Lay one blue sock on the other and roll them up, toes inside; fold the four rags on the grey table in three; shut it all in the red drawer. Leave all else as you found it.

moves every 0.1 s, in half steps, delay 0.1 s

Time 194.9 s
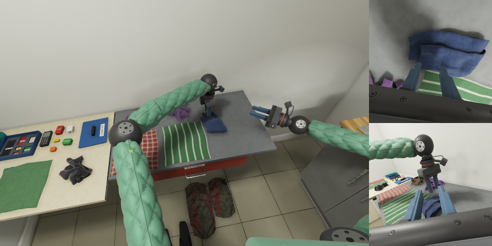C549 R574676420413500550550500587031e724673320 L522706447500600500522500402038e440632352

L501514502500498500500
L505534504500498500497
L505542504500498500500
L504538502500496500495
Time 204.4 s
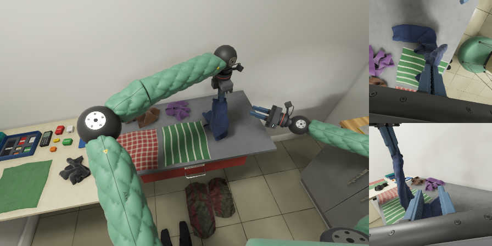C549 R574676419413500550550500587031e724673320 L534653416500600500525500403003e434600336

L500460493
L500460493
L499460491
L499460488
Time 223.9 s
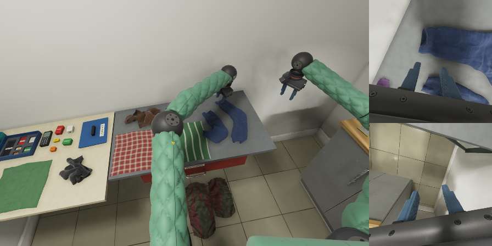C549 R633689454500600500440500580047e702667354 L541705471489598516552519417040e476631359

L455486436484510491500e441498491
L455488436484510491500
L453486437483508489500
L455486439484508491500
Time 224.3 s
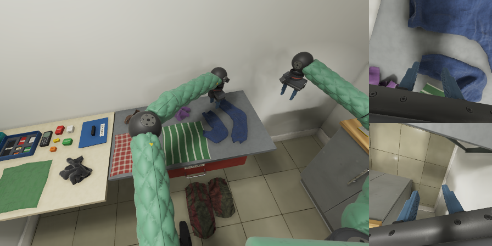C549 R633689454500600500440500580047e702667354 L532702458497600506547506412045e458626355

L472490461491506494500
L490494485496502498500
hold
hold
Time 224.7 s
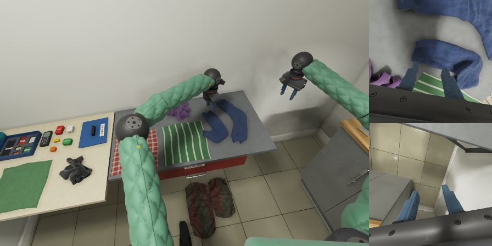C549 R633689454500600500440500580047e702667354 L527701451501600500544500410045e448626352

hold
hold
L495494496
hold
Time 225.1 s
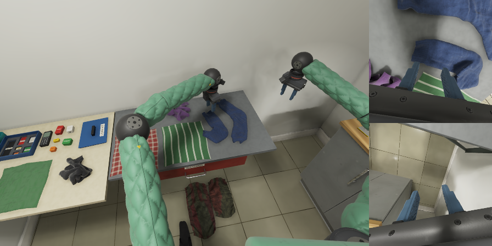C549 R633689454500600500440500580047e702667354 L527701451500600500544500410045e448626352

hold
hold
L498524501
L499548506500504500500
L499558506
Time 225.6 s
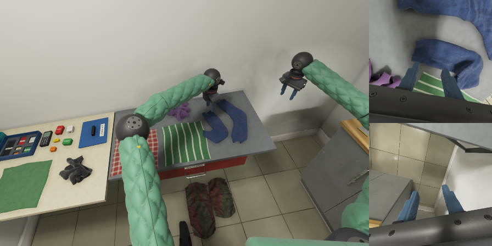C549 R633689454500600500440500580047e702667354 L527703452500600500544500410045e448627353

L499560506500504500500
L499556506501504502500
L501552504501504502500
L501530502
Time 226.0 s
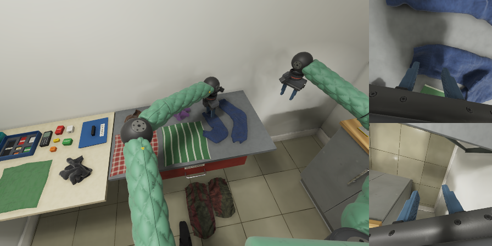C549 R633689454500600500440500580047e702668354 L527717454500600499541500409045e449635355

hold
hold
hold
hold
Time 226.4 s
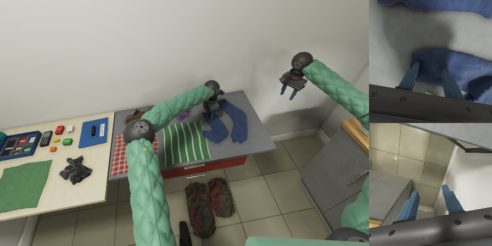C549 R633689454500600500440500580047e702667354 L527721454500600500540500409045e450638356

L499498498
L499500498
L498502497
L498504497
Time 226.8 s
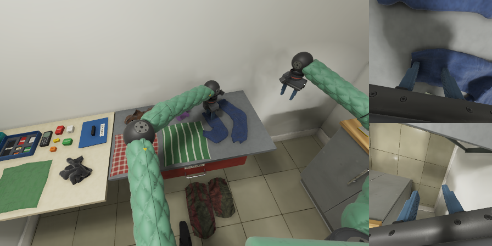C549 R633689454500600500440500580047e702667354 L527721454500600500540500409045e450638356

L499502498
L499502498
L499502498
L498504497
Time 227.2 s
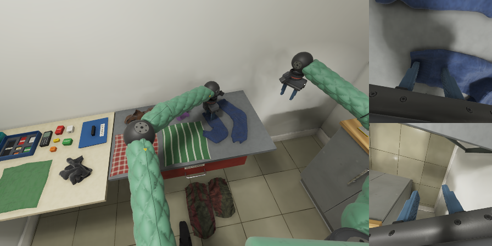C549 R633689454500600500440500580047e702667354 L527723454500600500540500409045e450639356

hold
L499502498500502500492
hold
hold
hold
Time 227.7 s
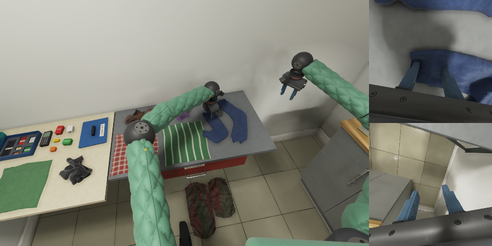C549 R633689454500600500440500580047e702668354 L527723454500600500540500408040e450639356

L498502497500498500493
hold
L498502497500500500494
hold
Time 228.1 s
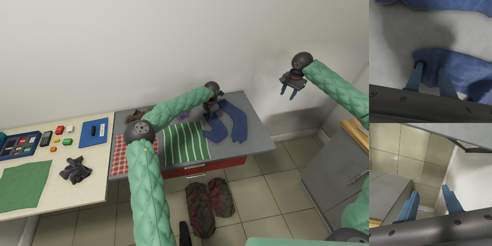C549 R633689454500600500440500580047e702668354 L527723454500600500540500409031e450639356

L499502496500500500493
hold
L498502497500500500493
hold
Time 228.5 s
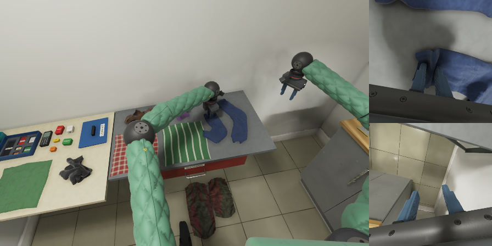C549 R633689454500600500440500580047e702668354 L527723454500600500540500408018e450639356

L498504497500500500496
hold
L498502497500500500495
hold
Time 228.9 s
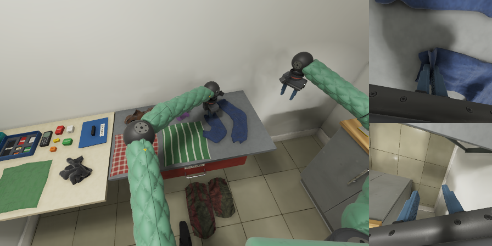C549 R633689454500600500440500580047e702668354 L527723454500600500540500408006e450639356

hold
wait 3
L501474487
L504446478
L505430475499502498500
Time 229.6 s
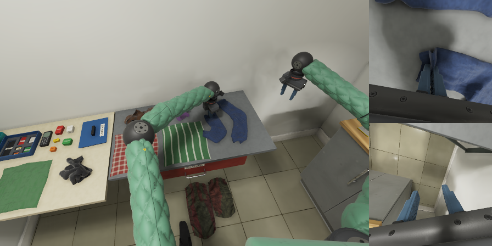C549 R633689454500600500440500580047e702668354 L527721453500600500540500408004e449637356

L504432473
L504432471
L507436467
L507432467
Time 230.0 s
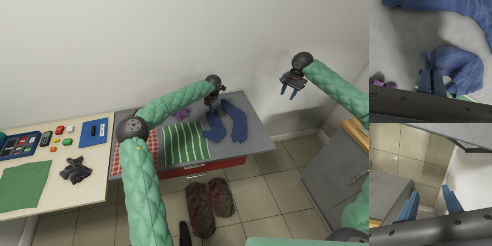C549 R633689454500600500440500580047e702667354 L528707448500600500539500408004e445629353

L507434464e506470494
L507434464e503468491
L507436464
L506436465
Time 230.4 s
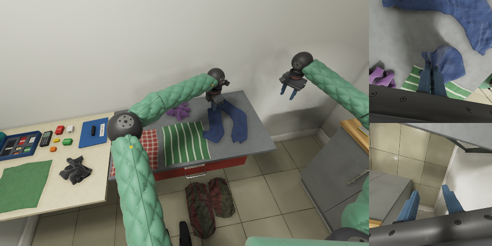C549 R633689454500600500440500580047e702667354 L530693441500600500539500408004e443619349

L507434467
L511436469500502500500
L513438469500504500500
L514436471500504500500
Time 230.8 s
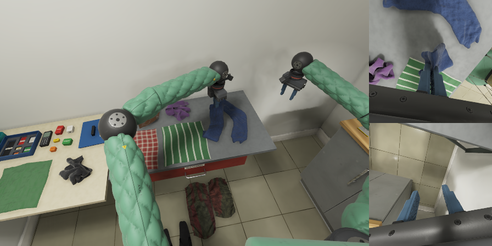C549 R633689454500600500440500580047e702667354 L532679434500600500539500408004e441612345

L514438471500504500500
L512438471500504500500e518476495
L512438471500504500500
L513438472500504500500
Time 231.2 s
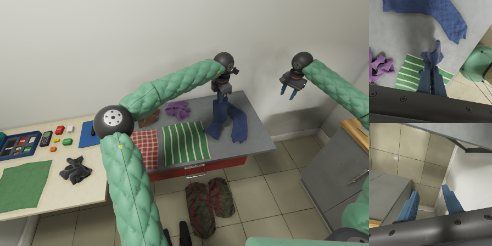C549 R633689454500600500440500580047e702667354 L535666428500600500536500407004e441605342

L513438472500506500500
L514438471500506500500
L514440471500504500500
L522446476497506499500
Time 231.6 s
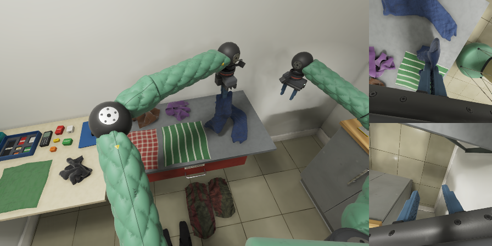C549 R633689454500600500440500580047e702667354 L539653422500600500533500405004e442598338

L533450481499508498500
L537454483500508500500e542488508
L536456481500508500500e543486507
L536456481500508500500
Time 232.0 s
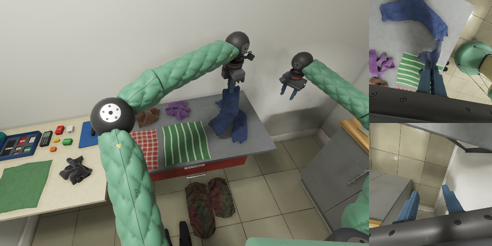C549 R633689454500600500440500580047e702667354 L545642418500600499528499404004e447594337

L534456482500508500500
L534456482500508500500
L531458482500508500500
L520472487
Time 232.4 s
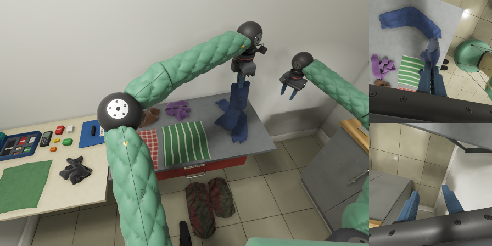C549 R633689454500600500440500580047e702667354 L553633415500600499522499402004e453589337

L506490494
hold
hold
hold
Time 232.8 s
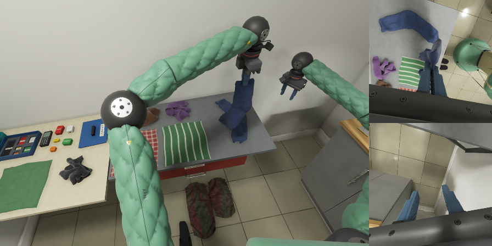C549 R633689454500600500440500580047e702667354 L556630413500600499520499402004e455588337

hold
L501496497
hold
hold
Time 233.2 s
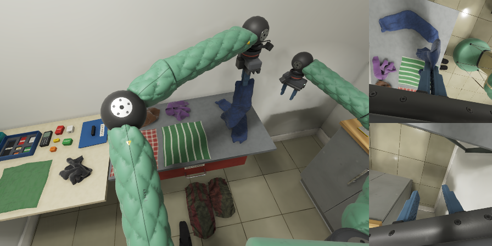C549 R633689454500600500440500580047e702667354 L556630413500600499520499402004e456588337

L498498497
hold
hold
hold
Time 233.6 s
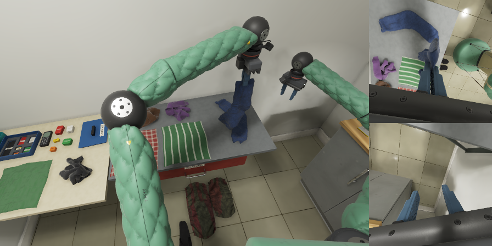C549 R633689454500600500440500580047e702667354 L556630413500600499520499402004e456588337

hold
hold
hold
hold
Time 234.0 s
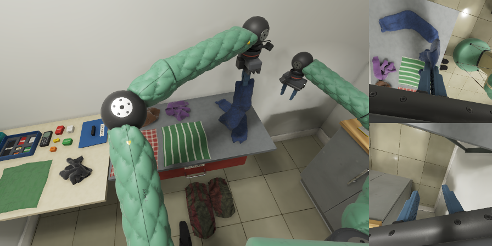C549 R633689454500600500440500580047e702667354 L556630413500600499520499402004e456588337

hold
hold
hold
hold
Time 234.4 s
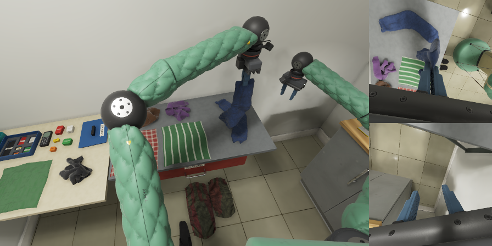C549 R633689454500600500440500580047e702667354 L556630413500600499520499402004e456588337

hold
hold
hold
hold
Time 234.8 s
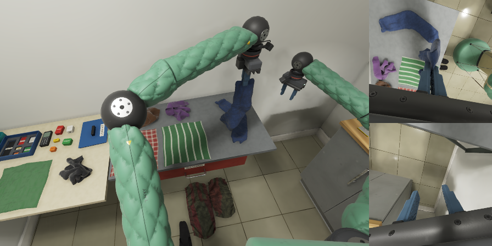C549 R633689454500600500440500580047e702667354 L556630413500600499520499402004e456588337

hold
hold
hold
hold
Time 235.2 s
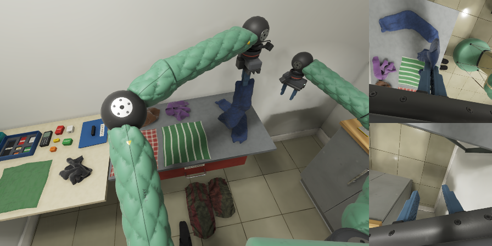C549 R633689454500600500440500580047e702667354 L556630413500600499520499402004e456588337

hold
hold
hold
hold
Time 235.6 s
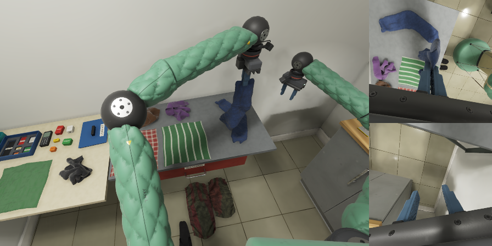C549 R633689454500600500440500580047e702667354 L556630413500600499520499402004e456588337

L515502490502500499500
L529508483502498499500
L536510478
L536508478500496500500
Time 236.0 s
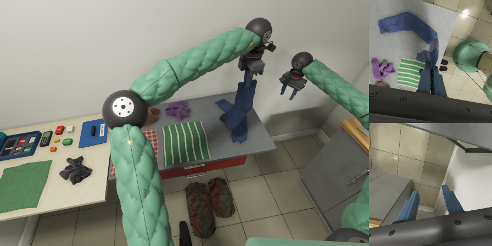C549 R633689454500600500440500580047e702667354 L560631412500600500521500402004e457588337

L537510480
L536510481502498499500
L534510479502496499500
L533510481
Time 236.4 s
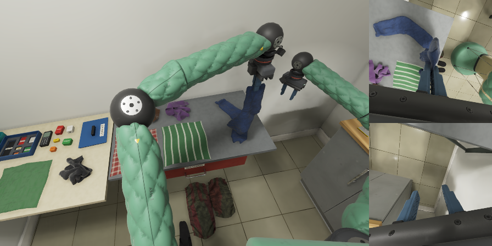C549 R633689454500600500440500580047e702667354 L568634408500600500523500403004e462588338

L526514485500498500500e532508512
L517518489500496500500
L511518491
L511520491500498500500
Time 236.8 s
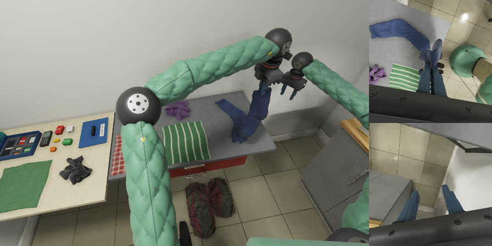C549 R633689454500600500440500580047e702667354 L574638406500600500526500403004e465587338

L512520492500498500500
L512520492500496500500
L506518498
L499516503502500499500
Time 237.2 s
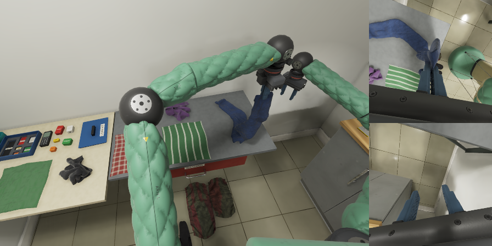C549 R633689454500600500440500580047e702667354 L577643404500600500528500404004e467589340

L497516507
L496518508
L497518507
L497518507
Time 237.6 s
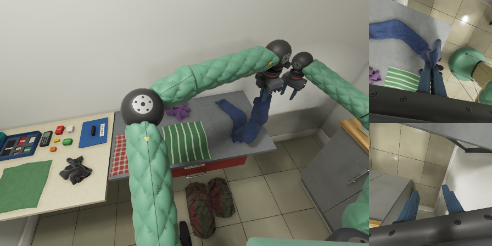C549 R633689454500600500440500580047e702667354 L577648406500600501528501404004e467591341

L496518512
L493520519
L491520523500498500500
L491520523
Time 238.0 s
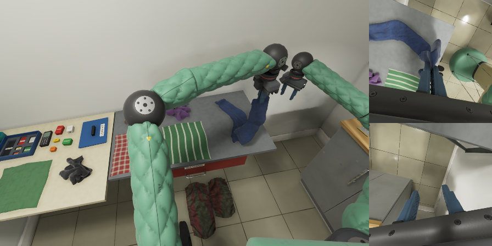C549 R633689454500600500440500580047e702667354 L576653410500600501528500404004e467594343

L490520521
L490520521
L490520521
L491520523500498500500
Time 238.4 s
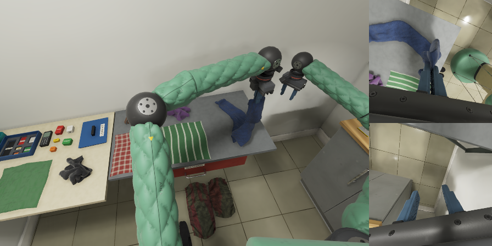C549 R633689454500600500440500580047e702667354 L574658415500600500529500404004e467598345

L491522526e521526517
L490524528502498499500
L490524528502496499500
L488526529
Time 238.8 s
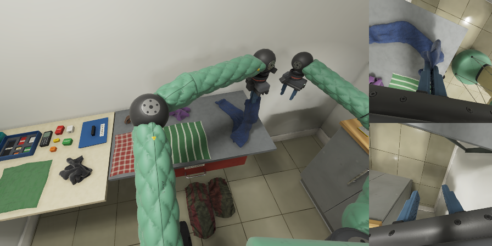C549 R633689454500600500440500580047e702667354 L573663421501600500530500405004e468601347

L488526529501498502500
L488524529501496502500
L488524529500496500500
L487524531
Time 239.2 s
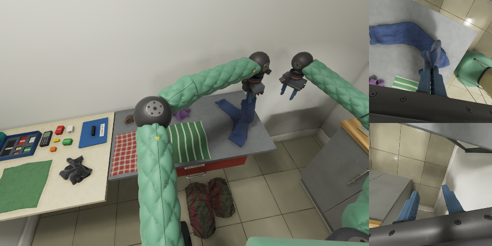C549 R633689454500600500440500580047e702667354 L571670428500600500533500406004e470606350

L488524529502498499500
L488524529502496499500
L490524528
L491522526500498500500
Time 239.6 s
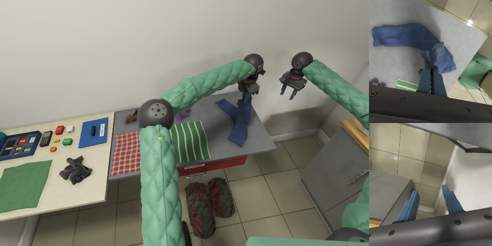C549 R633689454500600500440500580047e702667354 L568676436500600500535500406004e471611352

L493512514
hold
L498496497
hold
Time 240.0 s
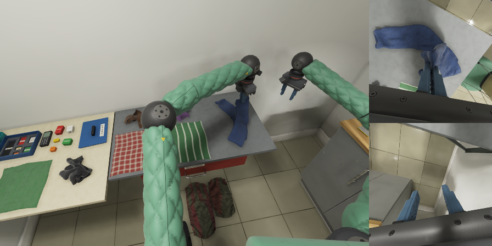C549 R633689454500600500440500580047e702667354 L567680440500600500536500407004e472614354

L499498498
L498506508503498501500
L500514522507496503500
L503520529507496503500
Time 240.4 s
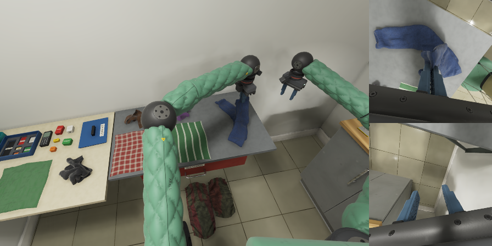C549 R633689454500600500440500580047e702667354 L567680441500600501536501407004e473615354

L504522531507496503500
L503522529507498503500
L501520531508498504500
L501520531509496503500
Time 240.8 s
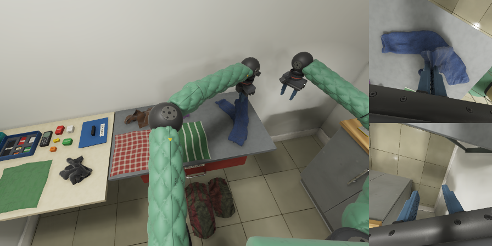C549 R633689454500600500440500580047e702667354 L568686448498600505539506408004e478618356

L502522532508496502500
L501522533507496503500
L501522531507498503500
L499520527508498504500
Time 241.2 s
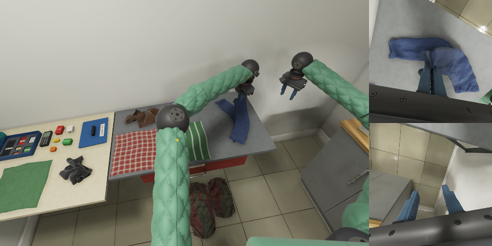C549 R633689454500600500440500580047e702667354 L568691456495599510541511410004e484622357

L492520527507496503500
L491520523507494503500e539534508
L489522524507494503500e538534506
L491522526507496503500
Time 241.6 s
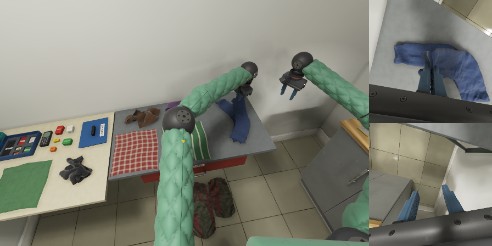C549 R633689454500600500440500580047e702667354 L567697462492599514543516411004e488626358

L489522527506496501500
L488522525506496501500
L489522527507496503500
L491524526507494503500
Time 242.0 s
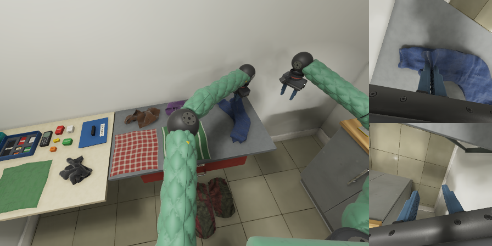C549 R633689454500600500440500580047e702667354 L565702469491598518546520413004e491630359

L489522524507494503500
L484518520505496504500
L479518516504496502500
L476516514503496501500
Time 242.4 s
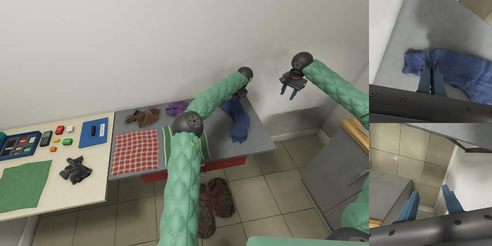C549 R633689454500600500440500580047e702667354 L563708474487597521548525416004e495635360

L476516514503496501500
L476516514503494501500
L476518514504494502500
L476518514504496502500
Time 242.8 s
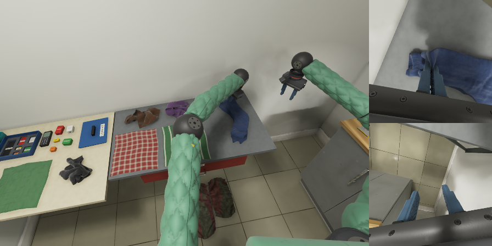C549 R633689454500600500440500580047e702667354 L558712478486597522551526418004e495639361

L477516513503496501500
L478512507
L482508502501496502500
L483506499
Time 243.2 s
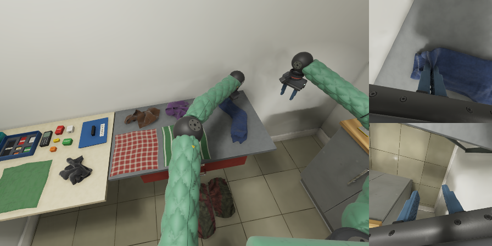C549 R633689454500600500440500580047e702667354 L554717482485596523553528420004e495642362

L484506498
L483506499
L484506498500498500500
L489502498
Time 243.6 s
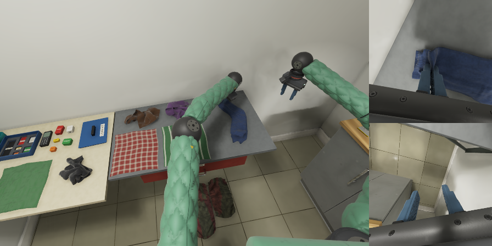C549 R633689454500600500440500580047e702667354 L550719482484596523554528421004e493643362

hold
hold
hold
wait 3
L502500492497500495510
